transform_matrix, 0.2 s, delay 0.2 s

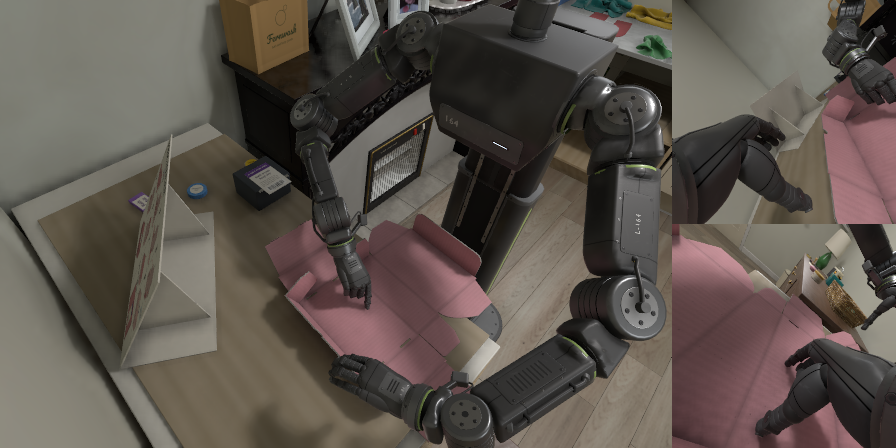R 414 -35 22, 0 0 -100, 22 98 0, 52, tips 12 -5 105, 12 83 106, 5 37 57, -8 34 51, -17 33 46. L 597 138 133, 13 -51 -85, -21 82 -53, 75, tips 12 4 104, 17 -83 105, 3 -83 105, -10 -83 102, -23 -81 89. Base. Camera 824 305 824, -48 -49 -73, -73 69 2
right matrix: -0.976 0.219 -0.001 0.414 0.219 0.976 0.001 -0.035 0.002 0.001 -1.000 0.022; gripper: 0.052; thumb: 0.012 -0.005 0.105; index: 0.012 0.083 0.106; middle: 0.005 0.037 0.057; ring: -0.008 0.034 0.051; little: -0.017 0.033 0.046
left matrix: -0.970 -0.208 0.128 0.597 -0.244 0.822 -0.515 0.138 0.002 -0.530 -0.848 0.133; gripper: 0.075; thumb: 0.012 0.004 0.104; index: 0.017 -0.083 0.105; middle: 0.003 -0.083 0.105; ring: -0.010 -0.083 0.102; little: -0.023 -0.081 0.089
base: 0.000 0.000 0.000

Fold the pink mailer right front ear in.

right matrix: -0.976 0.219 -0.006 0.414 0.220 0.976 -0.004 -0.037 0.005 -0.005 -1.000 0.012; gripper: 0.037; thumb: 0.013 0.012 0.107; index: 0.013 0.068 0.108; middle: 0.005 0.038 0.053; ring: -0.008 0.034 0.048; little: -0.018 0.034 0.043
left matrix: -0.970 -0.208 0.127 0.598 -0.244 0.822 -0.515 0.138 0.003 -0.530 -0.848 0.133; gripper: 0.066; thumb: 0.012 0.008 0.103; index: 0.014 -0.087 0.104; middle: 0.004 -0.048 0.091; ring: -0.010 -0.056 0.096; little: -0.022 -0.066 0.092
